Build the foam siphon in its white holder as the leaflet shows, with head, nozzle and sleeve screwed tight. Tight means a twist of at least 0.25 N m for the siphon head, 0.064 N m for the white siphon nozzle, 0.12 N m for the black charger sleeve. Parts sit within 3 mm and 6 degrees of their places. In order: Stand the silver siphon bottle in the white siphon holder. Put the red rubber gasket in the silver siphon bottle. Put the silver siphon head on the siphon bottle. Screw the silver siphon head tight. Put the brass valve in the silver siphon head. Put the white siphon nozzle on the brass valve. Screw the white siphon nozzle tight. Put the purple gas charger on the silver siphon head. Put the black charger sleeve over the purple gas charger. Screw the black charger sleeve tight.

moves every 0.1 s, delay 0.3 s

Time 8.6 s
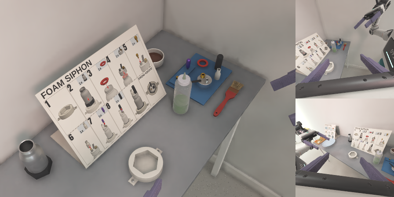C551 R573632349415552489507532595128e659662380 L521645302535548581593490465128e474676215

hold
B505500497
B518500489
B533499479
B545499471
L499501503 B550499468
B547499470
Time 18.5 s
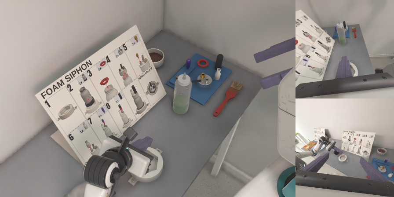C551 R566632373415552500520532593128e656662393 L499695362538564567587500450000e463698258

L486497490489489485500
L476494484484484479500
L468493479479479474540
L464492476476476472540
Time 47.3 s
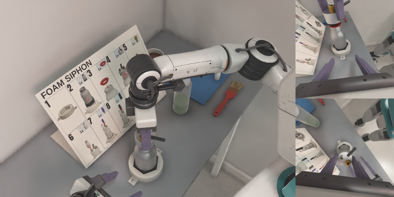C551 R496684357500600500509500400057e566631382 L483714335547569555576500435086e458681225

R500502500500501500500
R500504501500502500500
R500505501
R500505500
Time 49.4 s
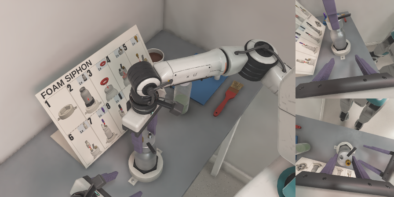C551 R496690358500600500429500429057e567632382 L483714335547569555576500435086e458681225

R500501499500553500500e502493499
R500501499500554500500
R500501499500554500500
R500501499500553500500
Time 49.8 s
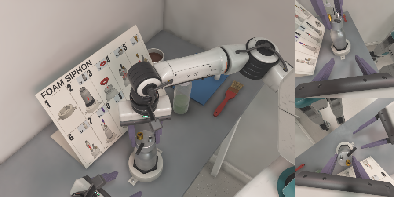C551 R496690358500600500400500504057e567629382 L483714335547569555576500435086e458681225

R500501500500553500500
R500501500500554500500
R500501500500554500500
R499501500500553500500
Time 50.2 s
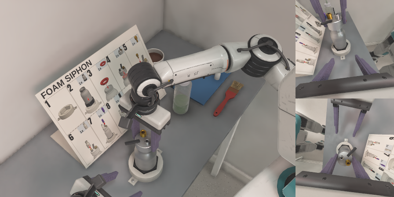C551 R496690357500600500436500576057e567627381 L483714335547569555576500435086e458681225

R499501500500553500500e502490497
R499501500500554501500
R499501501500554500500
R499501501500553500500
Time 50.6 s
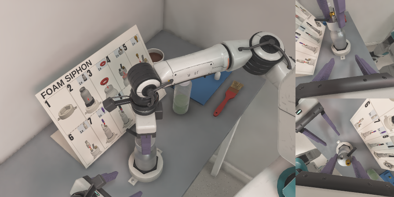C551 R496690357500600500513500599057e568623380 L483714335547569555576500435086e458681225

R500501501500553501500
R500502501500554501500
R499502501500554500500
R499502500500553500500
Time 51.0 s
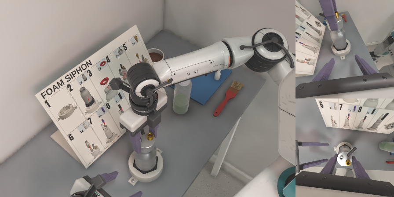C551 R496690357500600500582499558057e568620379 L483714335547569555576500436086e458681225

R500502501500553500500
R500502501500554500500
R500502501500554500500
R500502501500550500500
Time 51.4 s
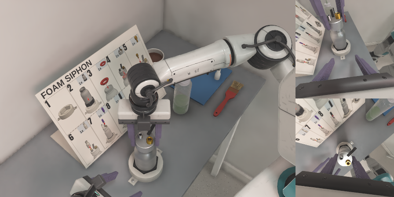C551 R496690357500600500598500479057e568616377 L483714335547569555576500435086e458681225

R500501501500530500500
R500501501500510500500
hold
hold
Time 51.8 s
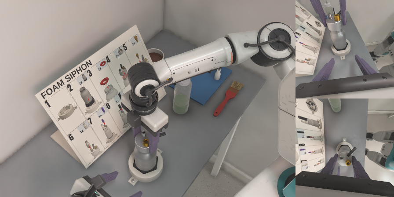C551 R496690357500600500556500417057e568613375 L483714335547569555576500435086e458681225

R500502501500499500515
hold
hold
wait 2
R500500500
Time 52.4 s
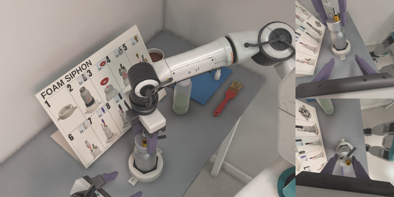C551 R496690357500600500553500415057e568613375 L483714335547569555576500435086e458681225

R500497500500499500500
R500489500500492500500
R500481500500485500500
R500479500500483500500
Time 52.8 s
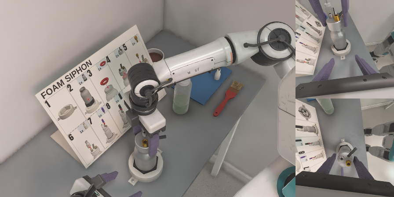C551 R496691358500600500554500416072e568613375 L483714335547569555576500435086e458681225

R500482499500480500500
R500490500500468500500
R500497500500455500500
R500500500500449500500
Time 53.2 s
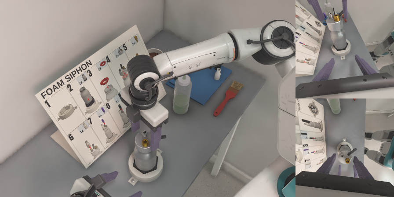C551 R496683358500600500571500429072e569611375 L483714335547569555576500435086e458681225

R500500500500448500500
R500501500500448500500
R500501500500448501500
R500500500500448501500
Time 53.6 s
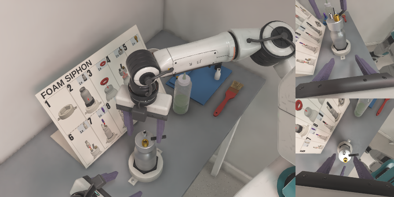C551 R496681358501600500600499491072e568615377 L483714335547569555576500436086e458681225

R500500500501448500500
R500500500501448500500
R500500500500448500500
R500500500500448500500e500504502
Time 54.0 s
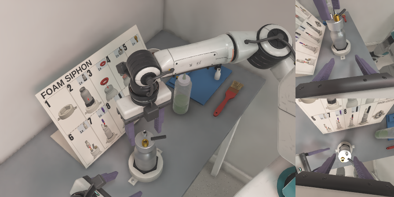C551 R496681358500600500575500566072e568619379 L483714335547569555576500435086e458681225

R500500500500449500500
R500500500500449500500
R500501500500448500500
R500500500500448500500
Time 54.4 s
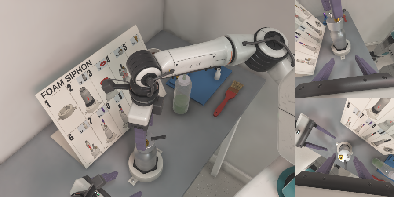C551 R496681358500600501505499600072e568621380 L483714335547569555576500435086e458681225

R500500500500448500500
R500500500500448500500
R500500500500448500500
R500500500500448500500
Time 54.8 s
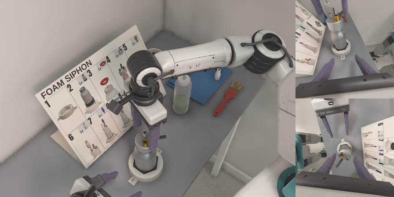C551 R496681357499600500432500573072e567625381 L483714335547569555576500436086e458681225

R500500500500448500500
R500500500501448500500
R500500500501448500500
R500500500500448500500
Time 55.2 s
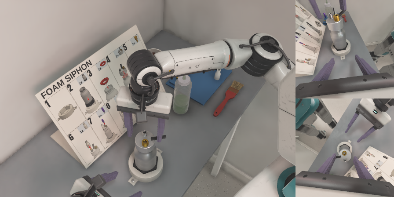C551 R496681357500600500400500501072e567627381 L483714335547569555576500435086e458681225

R500500500500449500500
R500500500500449500500
R500502500501450500500
R500509500501462500500
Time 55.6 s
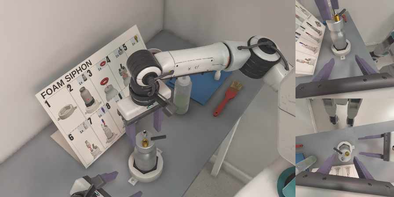C551 R496681358500600500430499429072e566629381 L483714335547569555576500435086e458681225

R500517500500475500500
R500520500500481500500
R500519500500483500500
R500511500500490500500
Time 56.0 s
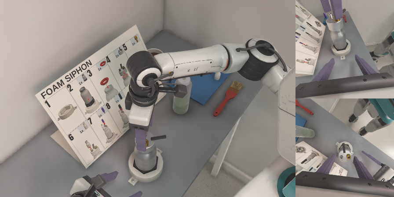C551 R496684357500600500488500401072e566633382 L483714335547569555576500435086e458681225

R500503500500497500500
hold
hold
R500500500500500500460
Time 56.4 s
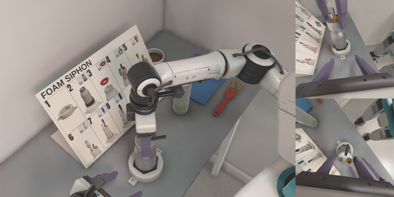C551 R496690357500600500508500400072e566636383 L483714335547569555576500435086e458681225

R500500500500500500460
R500500500500500500460
R500500500500501500460
R500500500500501500490
R500500501500500500490
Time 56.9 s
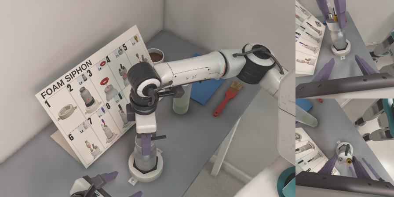C551 R496690357500600500508500400058e566636383 L483714335547569555576500435086e458681225

R500500501500512500490
R500500501500534500500
R500500500500549500500
R500500500500553500500
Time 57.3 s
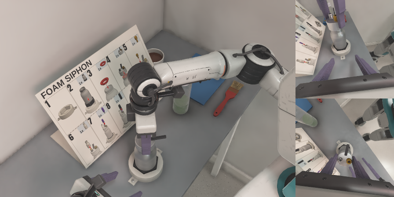C551 R496690357500600500500500400058e566635383 L483714335547569555576500435086e458681225

R500500500500553500500
R500500501500554500500
R500500501500554500500
R500500500500553500500e501493499
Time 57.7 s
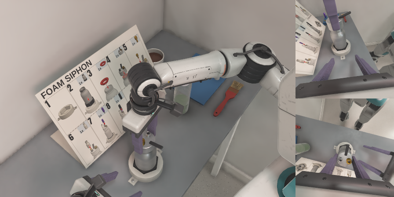C551 R496690357500600500430500429057e566634383 L483714335547569555576500435086e458681225

R500500500500553500500
R500500500500554500500
R500500500500554500500
R500500500500553500500
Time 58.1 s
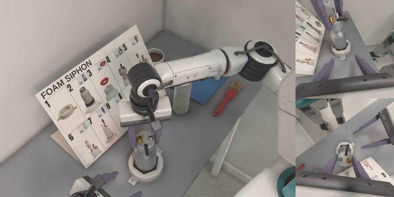C551 R496690357500600500400500504057e567632383 L483714335547569555576500436086e458681225

R500500500500553500500
R500500500500554500500
R500500500500554500500
R500500500500553500500
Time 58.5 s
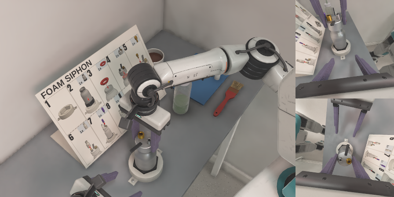C551 R496690357500600500435500576057e567630382 L483714335547569555576500435086e458681225

R500500500500553500500
R500500500500554500500
R500500500500554501500
R500500500500553501500
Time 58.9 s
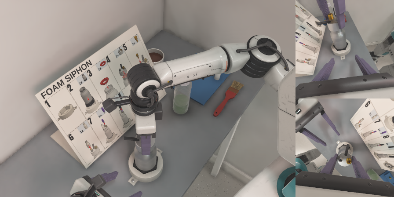C551 R496691357500600500513500599057e567628381 L483714335547569555576500435086e458681225

R500500500500553500500
R500500500500554500500e501490497
R500500500500554500500
R500500500500553500500
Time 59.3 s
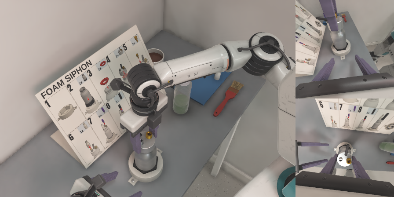C551 R496691357500600501582499558058e567625381 L483714335547569555576500435086e458681225

R500500500500553500500
R500500500500554500500
R500500500500554500500
R500500500500553501500
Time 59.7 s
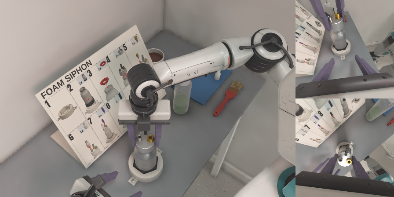C551 R496691357501600500598500479057e568621379 L483714335547569555576500435086e458681225

R500500500500541501500
R499500500500519500500
R499500500500505500500
hold
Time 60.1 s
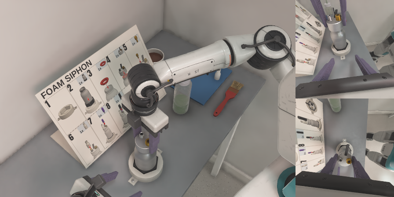C551 R496691357500600500557500418058e568618378 L483714335547569555576500435086e458681225

hold
R500500500500499500515
hold
hold
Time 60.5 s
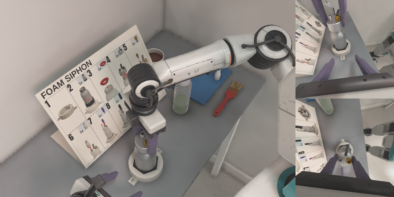C551 R496691357500600500553500415058e568618378 L483714335547569555576500435086e458681225

hold
hold
hold
R500495500500496500500
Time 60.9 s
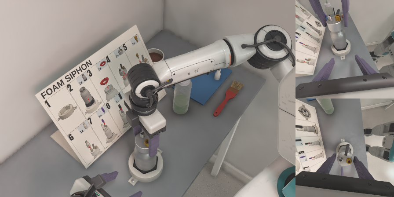C551 R496691357500600500554500416073e568618378 L483714335547569555576500435086e458681225

R500486500500488500500
R500480500500483500500
R500480500500482500500
R500486500500474500500
R500494500500460500500
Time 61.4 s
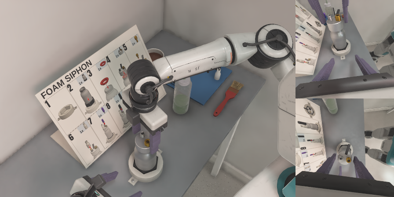C551 R496686357500600500566500425073e568616378 L483714335547569555576500435086e458681225

R500499500500452500500
R500501501500450500500
R500501500500449500500
R500500500500449501500
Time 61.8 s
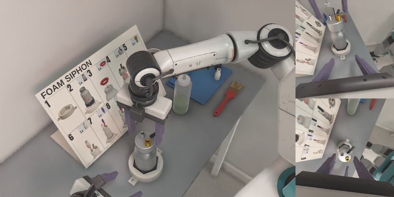C551 R496682357500600500596500472073e568618378 L483714335547569555576500436086e458681225

R500500500500449501500
R500500500501449500500
R500500500501449500500
R499500500500449500500
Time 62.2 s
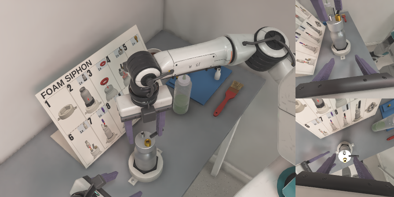C551 R496682357500600500587500548073e568621380 L483714335547569555576500435086e458681225

R500500501500449500500
R500500500500449500500
R500500500500449500500
R500500500500449500500
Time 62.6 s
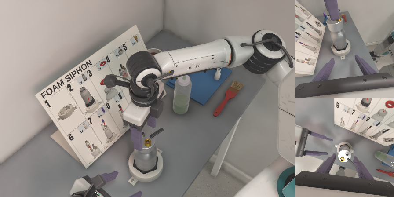C551 R496682358500600500527500596073e567624380 L483714335547569555576500436086e458681225

R500501500500449500500
R500500500500449500500
R500500500500449500500
R500500500500449500500
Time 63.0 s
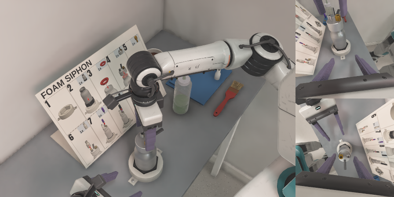C551 R496682358500600500450500587073e567627381 L483714335547569555576500435086e458681225

R500500500500449500500
R500500500500449500500
R500500499500449500500
R500500500501449500500
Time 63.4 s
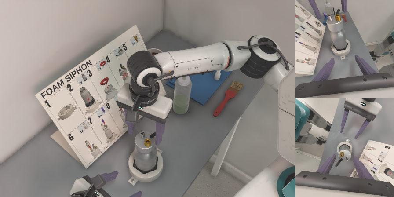C551 R496682358500600500403500526073e566629381 L483714335547569555576500435086e458681225

R500500500501449500500
R500500500500449500500
R500500500500449500500
R500500500500449500500
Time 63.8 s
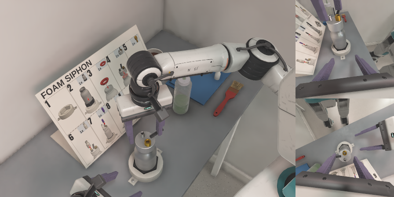C551 R496682357500600500414500449073e566631381 L483714335547569555576500435086e458681225

R500505500500460500500
R500513500500481500500
R500519500
R500520500
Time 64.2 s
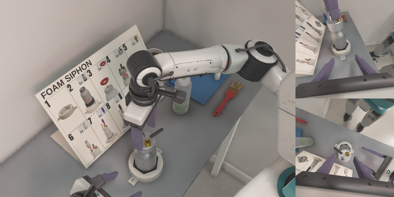C551 R496683357500600499469499405073e565632382 L483714335547569555576500435086e458681225

R500515500
R500507500
R500502500
hold
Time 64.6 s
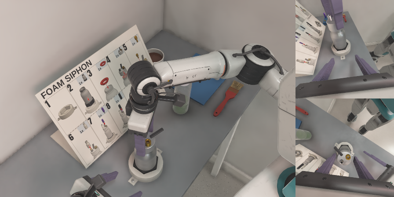C551 R496690357500600500473500404073e566637383 L483714335547569555576500435086e458681225

hold
R500500500500500500460
R500500500500500500460
R500500500500500500460
R500500500500500500460
R500500500500500500490
